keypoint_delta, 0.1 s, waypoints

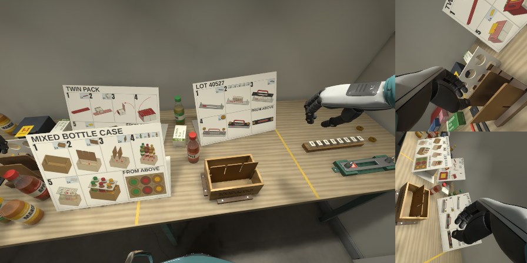R 305 281 294, 16 94 30, -79 -6 61, 14, tips 15 32 125, 24 61 125, 7 61 126. L -727 492 337, -30 95 -4, 13 0 -99, 14, tips 15 -33 125, 24 -62 126, 6 -61 125. Base. Head 0 48. Camera 649, 0 74 67, 100 0 0

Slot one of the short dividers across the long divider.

R501500500501500497494499503t500500500i500500500m500500500 L498527501498500503500500495t500500500i499501500m500500501 B500500500 E495501
